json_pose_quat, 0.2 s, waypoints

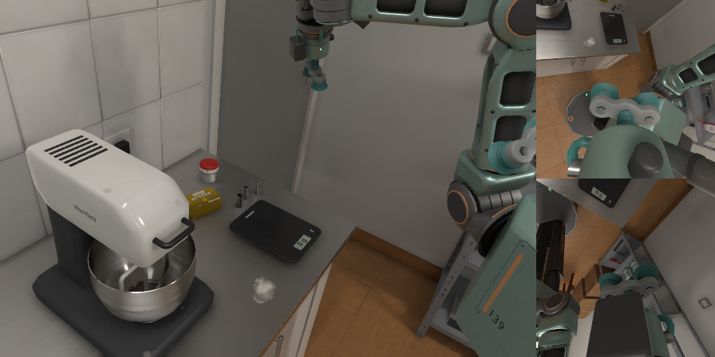R 354 -494 489, -24 -20 -95, 12 -98 18, 40. L 315 -29 614, -7 -68 -73, -89 -29 35, 40. Camera 645 247 785, -24 -78 -57, -97 21 12
{"right": {"position": [0.354, -0.494, 0.489], "rotation": [0.097, 0.986, 0.051, -0.126], "gripper": 0.040}, "left": {"position": [0.315, -0.029, 0.614], "rotation": [0.326, 0.786, -0.499, 0.166], "gripper": 0.040}}

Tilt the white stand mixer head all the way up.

{"right": {"position": [0.395, -0.499, 0.451], "rotation": [0.180, 0.975, 0.094, -0.093]}, "left": {"position": [0.315, -0.029, 0.615]}}
